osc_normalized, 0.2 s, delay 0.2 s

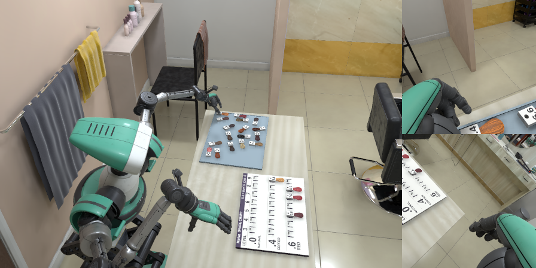R 501 -206 1171, 1 1 -100, 92 38 1, 96, tips 15 -12 123, 21 106 124, 4 106 125, -13 107 122, -28 104 102. L 261 878 887, 50 3 -86, 8 -100 1, 29, tips 15 -17 124, 15 -77 126, 6 -44 74, -10 -40 66, -21 -39 60. Base. Camera 735 -1010 2191, -24 76 -61, 96 28 -2

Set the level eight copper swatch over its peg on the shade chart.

[0.000, 0.000, 0.000, 0.000, 0.000, 0.000, -1.00, 0.000, 0.000, 0.000, 0.000, 0.000, 0.000, 0.000, 0.000, 0.000, 0.000, 0.000, 0.000, 0.000, 0.000, 0.000, 0.000, 0.000, 0.000, 0.000, 0.000, 0.000, 0.40, 0.000, 0.000, 0.000, 0.000, 0.000, 0.000, 0.000, 0.000, 0.000, 0.000, 0.000, 0.000, 0.000, 0.000, 0.000, 0.000, 0.000, 0.000]
